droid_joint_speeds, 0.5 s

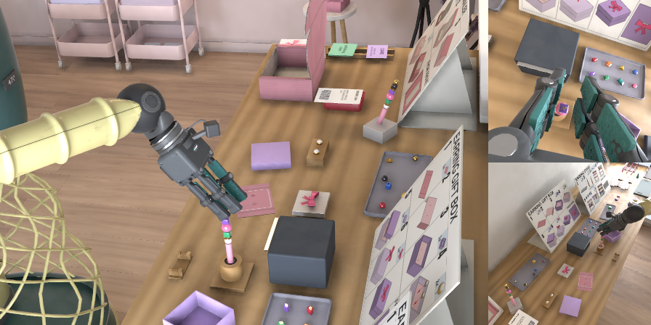R joints 103 65 74 120 58 66 68, 768 -322 182, 60 -5 -80, -7 -100 0, 23. Torso joints 606. Camera 1055 -1343 945, -20 82 -54, 98 19 -8

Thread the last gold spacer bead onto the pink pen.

[0.00, -0.34, 0.08, -0.21, 0.08, 0.09, 0.09, 0.77, -0.001]
